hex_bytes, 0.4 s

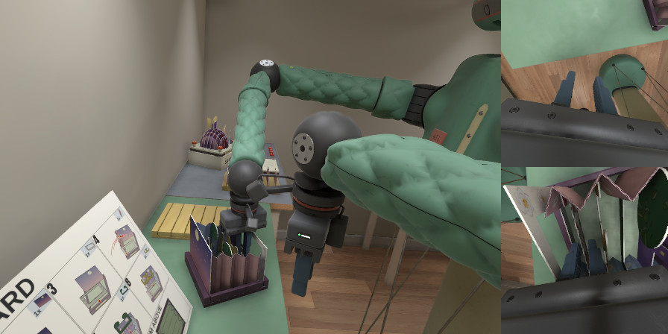R 16 459 632, 3 100 2, -89 4 -44, 14. L 105 295 351, 0 100 0, 40 0 92, 30. Camera 519, 3 33 94, 100 -8 0

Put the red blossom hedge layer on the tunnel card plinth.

7E27D44078087FD7FF9D77FC8027FD800800800BA1
